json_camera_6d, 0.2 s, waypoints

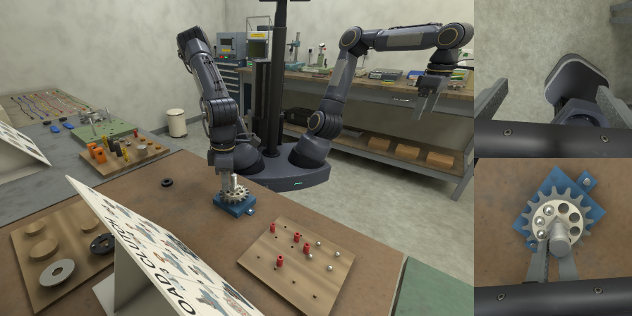R -34 81 667, 2 87 49, 5 49 -87, 10. L 623 -153 745, 2 87 49, -79 31 -52, 110. Base. Camera 464, -1 -87 -49
{"right": {"position": [-0.034, 0.081, 0.667], "rotation": [0.999, -0.042, 0.034, 0.050, 0.491, -0.870], "gripper": 0.010}, "left": {"position": [0.623, -0.153, 0.745], "rotation": [0.609, 0.380, -0.697, -0.793, 0.311, -0.524], "gripper": 0.110}, "base": [0.000, 0.000, 0.000]}

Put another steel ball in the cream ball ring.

{"right": {"position": [-0.034, 0.081, 0.667], "rotation": [0.999, -0.035, 0.038, 0.050, 0.489, -0.871], "gripper": 0.018}, "left": {"position": [0.623, -0.153, 0.745], "rotation": [0.604, 0.384, -0.699, -0.797, 0.305, -0.521], "gripper": 0.110}, "base": [0.000, 0.000, 0.000]}
